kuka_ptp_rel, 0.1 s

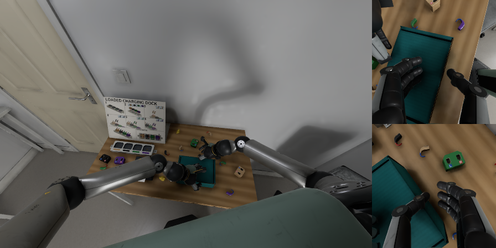R joints 9 46 -37 100 -40 -33 143, 493 -210 876, 40 30 -87, 59 -81 -1, 15, tips 0 -17 145, 23 15 147, 0 15 147, -23 15 147. L joints 44 17 -90 96 -41 -33 130, 353 -144 896, 6 -52 -85, -98 14 -15, 51, tips 0 36 144, 23 -33 146, 0 -32 147, -23 -34 145. Torso joints 927. Base. Head -14 50. Camera 128 -20 1648, 62 -15 -77, -24 -97 0

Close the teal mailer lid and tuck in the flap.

R: GRIP(16.6)
L: GRIP(57.5)
